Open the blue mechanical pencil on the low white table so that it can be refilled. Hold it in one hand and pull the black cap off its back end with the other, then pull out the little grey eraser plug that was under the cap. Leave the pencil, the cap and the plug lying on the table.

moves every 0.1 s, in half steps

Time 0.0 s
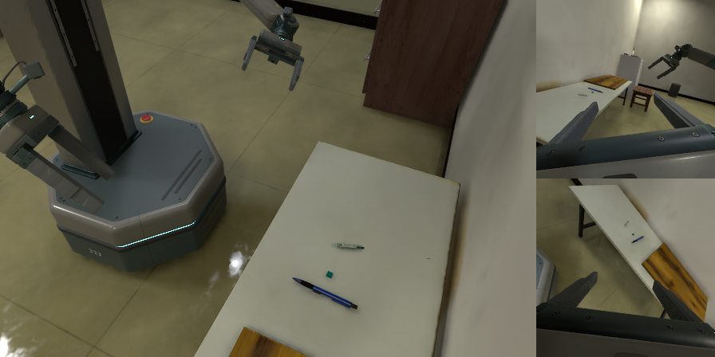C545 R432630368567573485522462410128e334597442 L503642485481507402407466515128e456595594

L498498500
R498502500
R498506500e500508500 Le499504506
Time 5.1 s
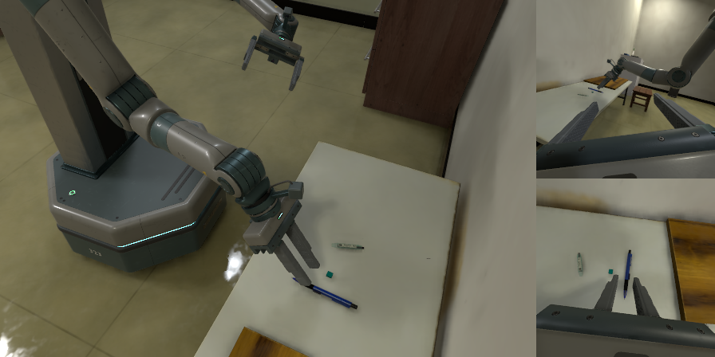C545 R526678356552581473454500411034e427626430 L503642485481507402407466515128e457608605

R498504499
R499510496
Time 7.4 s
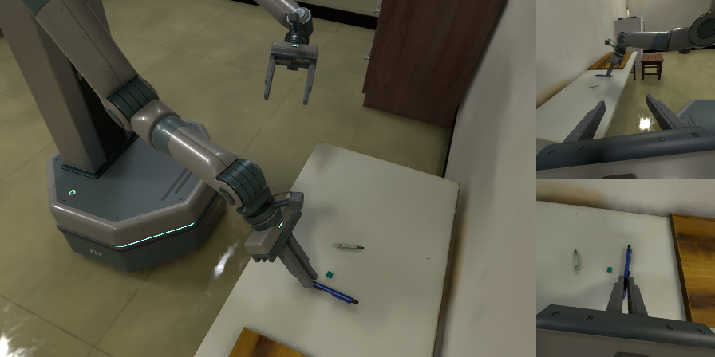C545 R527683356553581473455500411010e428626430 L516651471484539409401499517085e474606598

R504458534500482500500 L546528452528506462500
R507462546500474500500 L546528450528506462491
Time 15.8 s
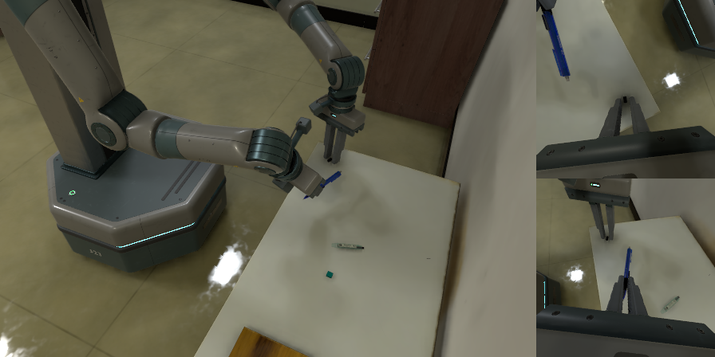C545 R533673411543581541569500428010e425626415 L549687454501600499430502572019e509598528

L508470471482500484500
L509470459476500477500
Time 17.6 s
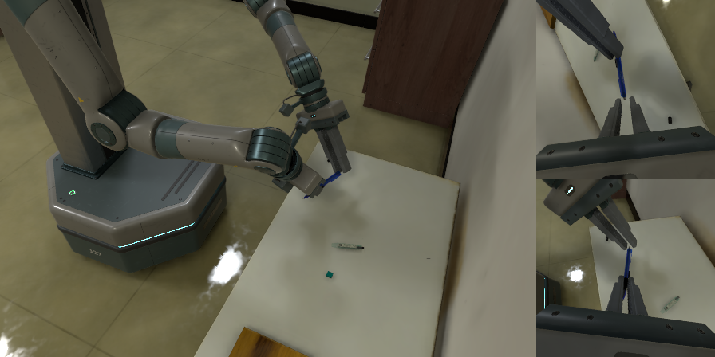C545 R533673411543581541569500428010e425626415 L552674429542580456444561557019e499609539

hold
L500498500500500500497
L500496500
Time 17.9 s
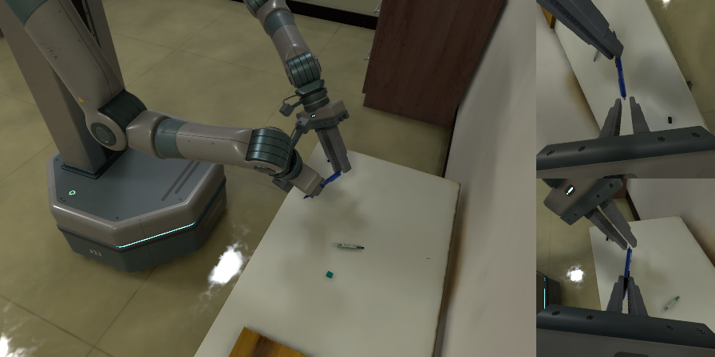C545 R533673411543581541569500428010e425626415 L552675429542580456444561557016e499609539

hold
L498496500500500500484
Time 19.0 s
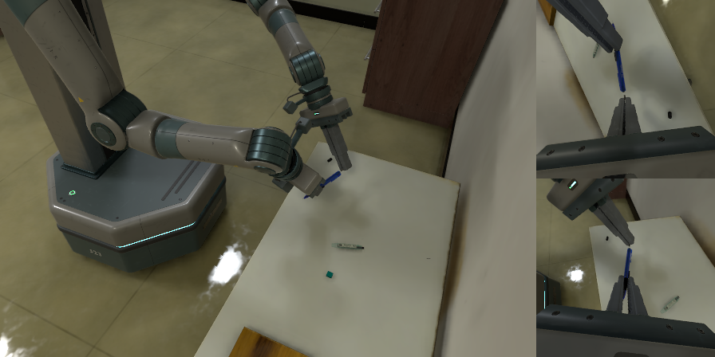C545 R533673411543581541569500428010e425626415 L554674432542580456444560557002e500609541

L508498508
hold
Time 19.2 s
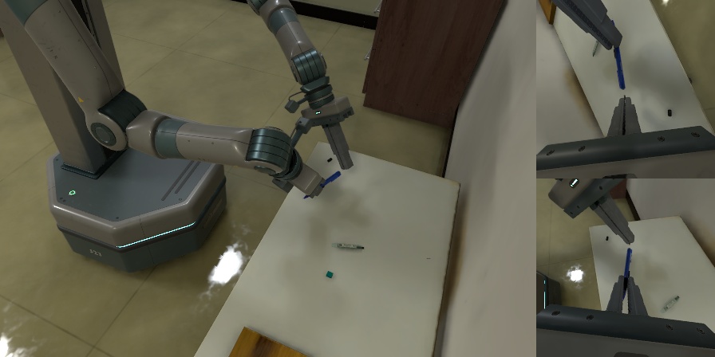C545 R533673411543581541569500428010e425626415 L555674432542580456444560557002e500608542

hold
hold
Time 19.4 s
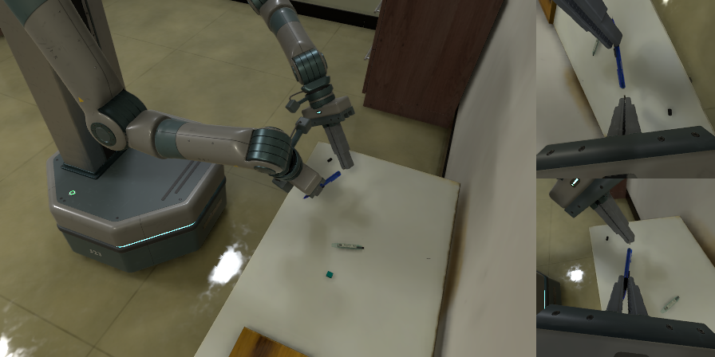C545 R533673411543581541569500428010e425626415 L556674433542580456444560557002e500608542

L499500502503500503500
L499504506506500507500
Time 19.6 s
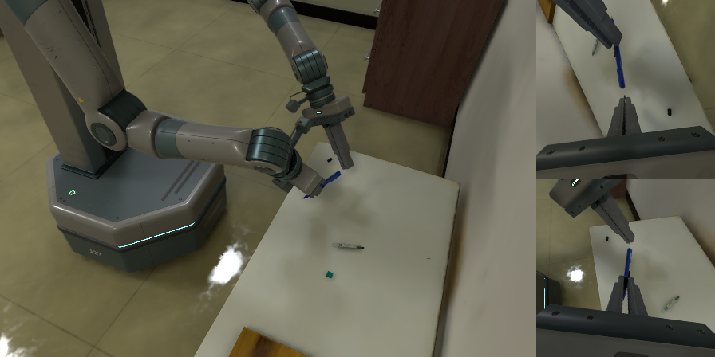C545 R533673411543581541569500428010e425626415 L556675433541580457444559557002e500608542

L499508513513500511500
L500514516518500516500
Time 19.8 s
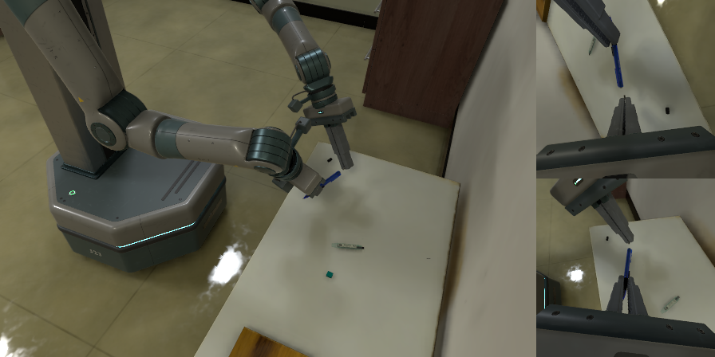C545 R533673411543581541569500428010e425626415 L556676434538583460442555560002e502607541

L501520522524500523500
R500500500 L500526527529500528500
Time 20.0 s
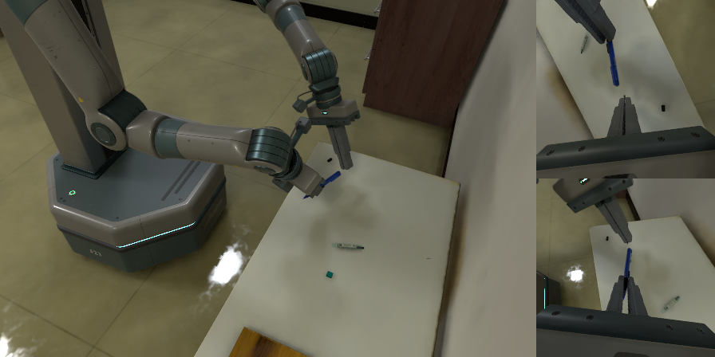C545 R533673411543581541569500428010e425626415 L556677435534587465439549562002e504605538

R500504500 L501524529532500529500
R498512500 L501524529532500529500
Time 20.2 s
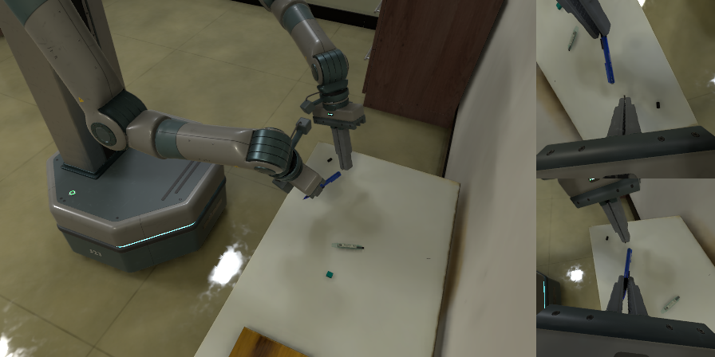C545 R533673411543581541569500428010e425626415 L556680438526593473435537566002e507602533

R498524500e498498492 L499522529532500529500
R498538500 L499522529530500530500
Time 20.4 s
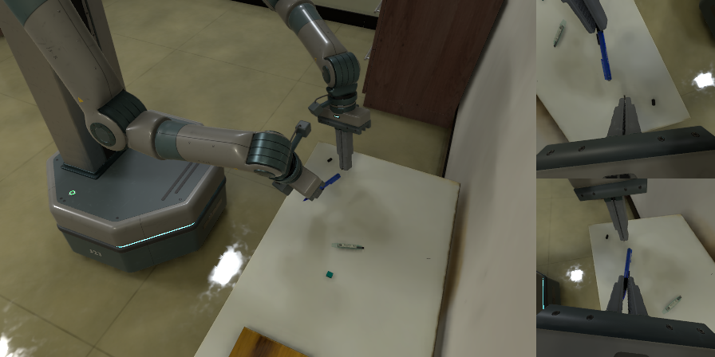C545 R533676411543581541569500428010e425626415 L556683441515598484432522570002e509599528

R498546500 L498522527527500526500
R498550500 L500522525524500523500
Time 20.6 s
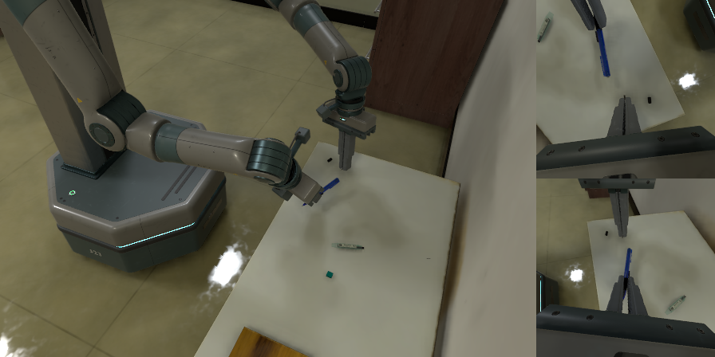C545 R533680411543581541569500428010e424626414 L556685443507599492430510571002e510595521

R498542500 L498520519520500516500
R498532500 L499516513513500511500
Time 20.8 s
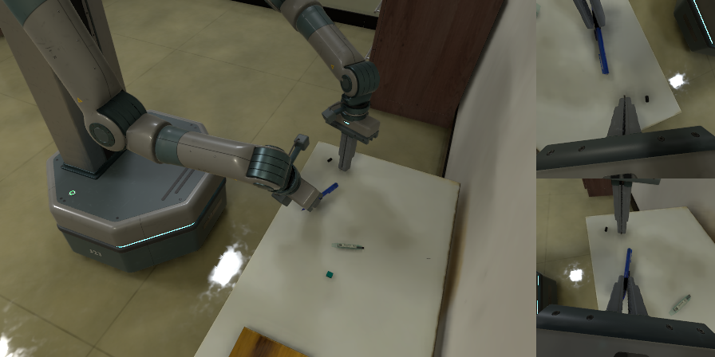C545 R533684411543581541569500428010e424626414 L556687445502600498430502572002e510593515

R500520500 L498512509
R500510500 L499508504502500501500
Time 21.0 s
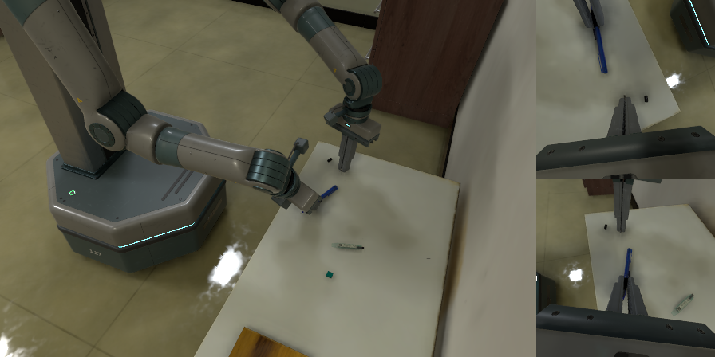C545 R533686411543581541569500428010e424626414 L556688445500600500430500572002e510592511

hold
R498500500
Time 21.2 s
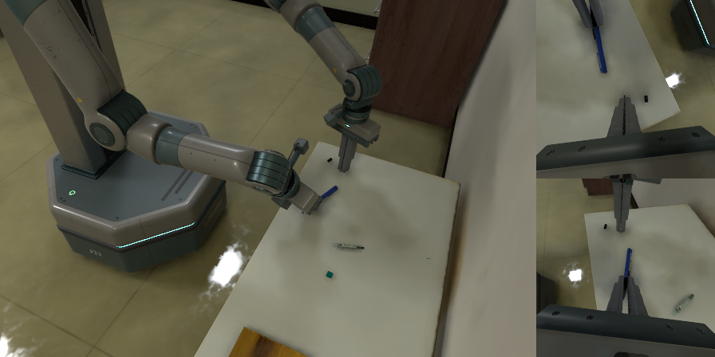C545 R533686411543580541569500428010e425626414 L556688445500600500430500572002e510592511

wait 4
R498500500
hold
hold
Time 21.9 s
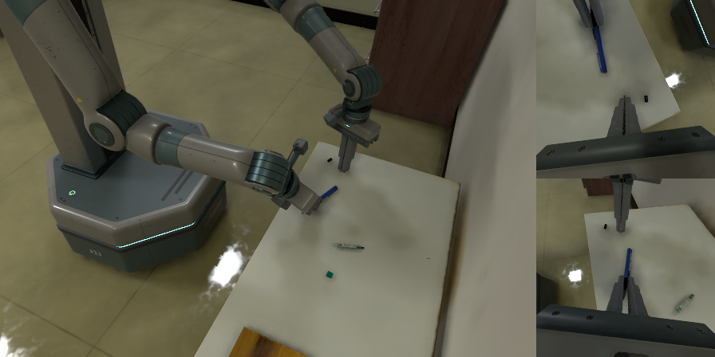C545 R533686411543580541569500428010e424626414 L556688445500600500430500572002e510592511

R498500500498500500512 L498500500500500500514
hold
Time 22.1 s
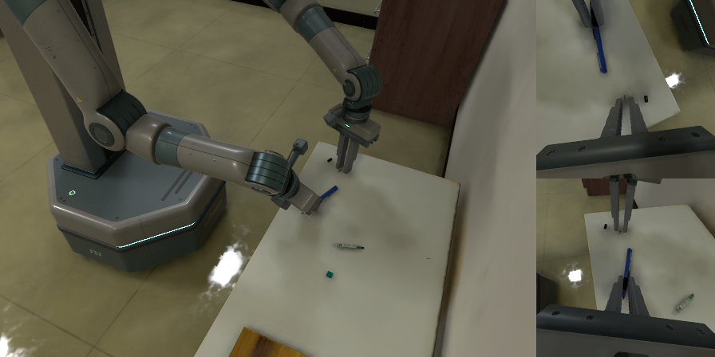C545 R533686411543580541569500428012e424626414 L556688445500600500430500572015e510592511

hold
hold
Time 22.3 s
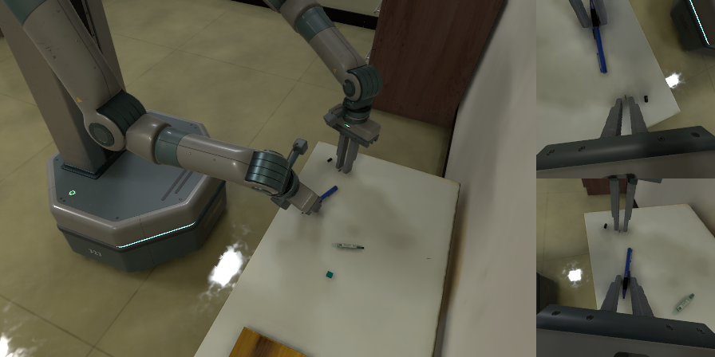C545 R532686411543580541569500428022e424626414 L556688445500600500430500572016e510592511

R500496500 L498496500
R500490500 L498490500
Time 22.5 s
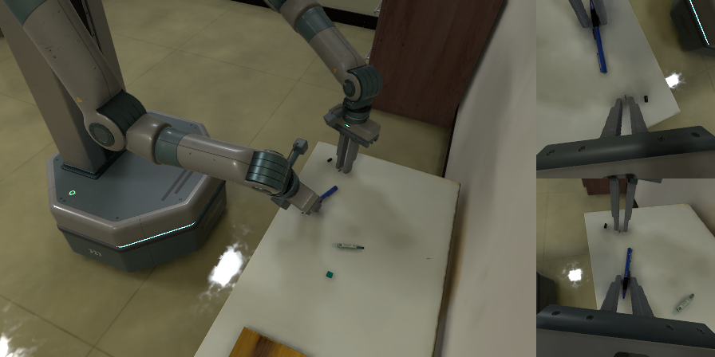C545 R532686411543581541569500428022e424626414 L556688445500600500430500572016e510592511

R495474497 L497478503497500497500
R489456490 L493464506492500492500e505516556
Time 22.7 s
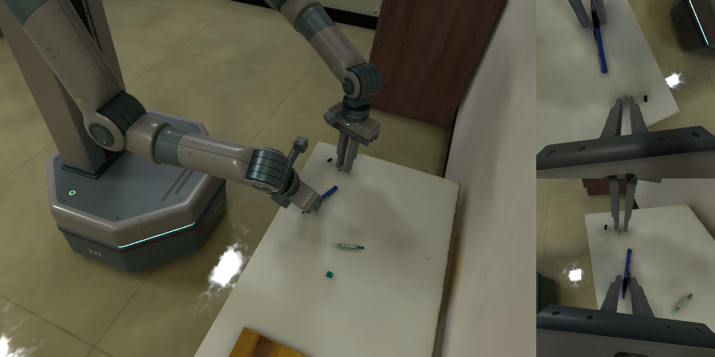C545 R532684411543581541569500428022e424626414 L556686445501600499430501572016e510592512

R479438482500500500507 L489452513485500487500e505526591
R471426474 L484442518479500480500
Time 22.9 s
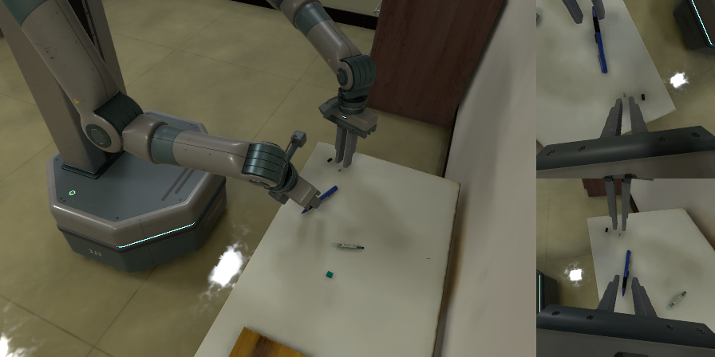C545 R530679409543581541569500428029e423627414 L555682446505600495430508571016e511594520

R465420467502498500528 L481436523474502477518
R463424466 L477432524471502474500
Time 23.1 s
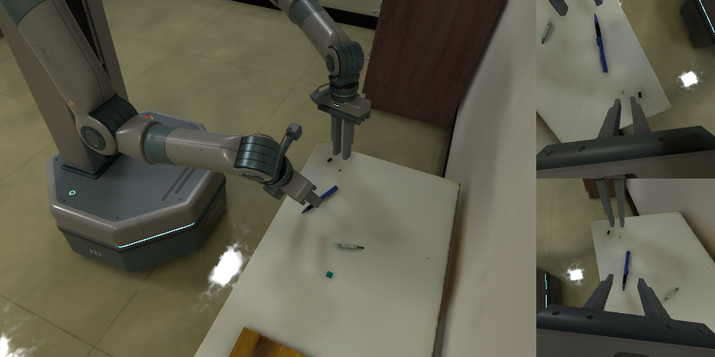C545 R528673407543581541569500428057e421627412 L554678448511599489431515571022e511597531

R468436471 L477436524471500474534
R474454477500500500500 L476442522474500475500
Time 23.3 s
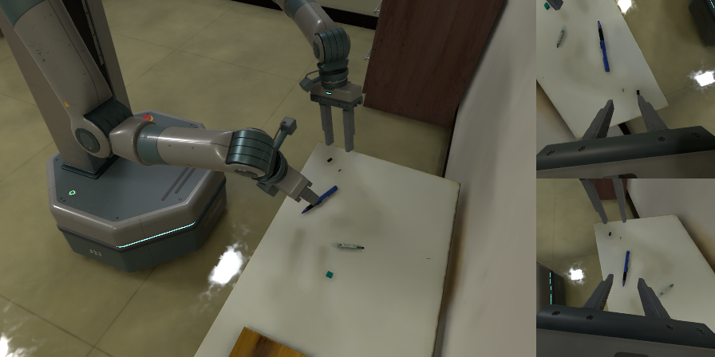C545 R524666403543580541569500428057e419627410 L551671451521595479434530569056e510599543

R485472487 L479452517479500480500
L485464514484500485500
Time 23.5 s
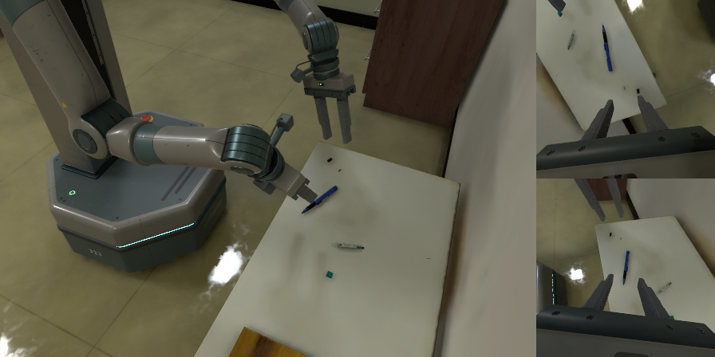C545 R523664402543580541569500428057e418627409 L550667452527592473436538567056e508600551

L490478509490500492500
L497488505495500495500
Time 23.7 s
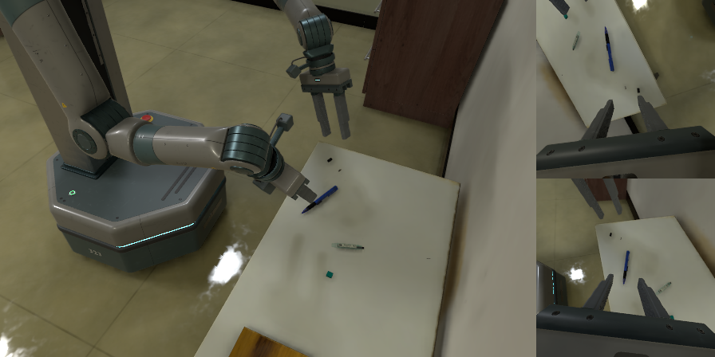C545 R523664402543580541569500428057e418627409 L549665453529591470437542565056e507600554

hold
hold
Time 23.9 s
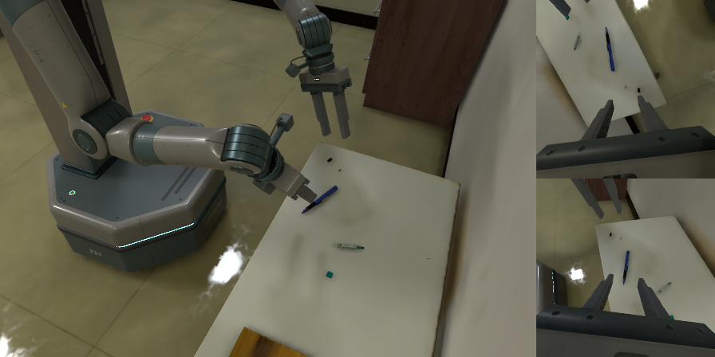C545 R523664402543580541569500428057e418627409 L549665453529591470437542565056e507601555

hold
hold
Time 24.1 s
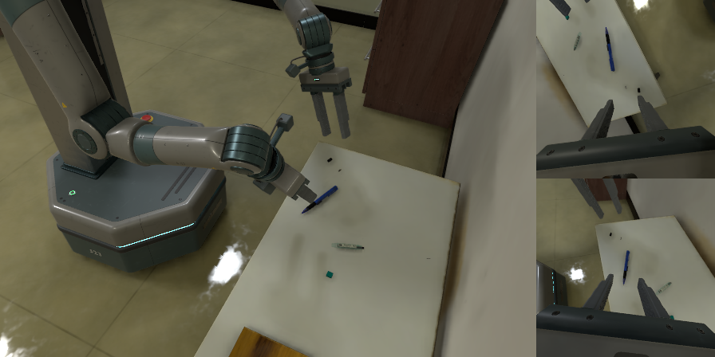C545 R523664402543580541569500428057e418627409 L549665453529591470437542565056e507601555

hold
L498498500
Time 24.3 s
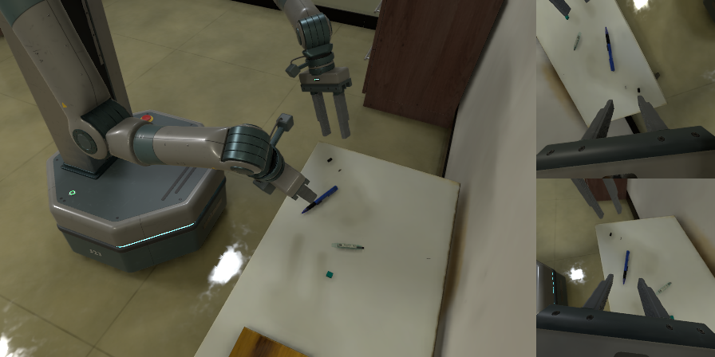C545 R523664402543580541569500428057e418627409 L549665453529591470437542565056e507601555

hold
hold
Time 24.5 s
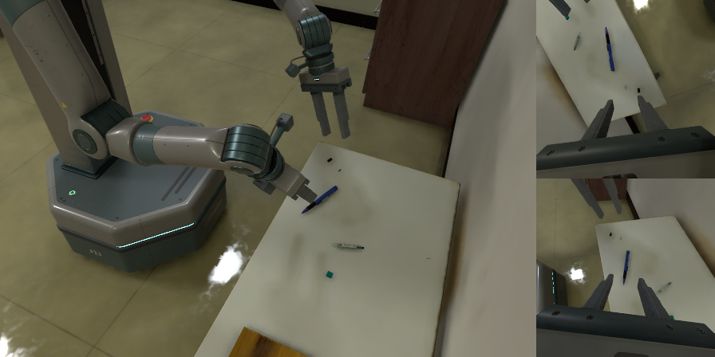C545 R523664402543580541569500428057e418627409 L549665453529591470437542565056e507601555

hold
hold
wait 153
done
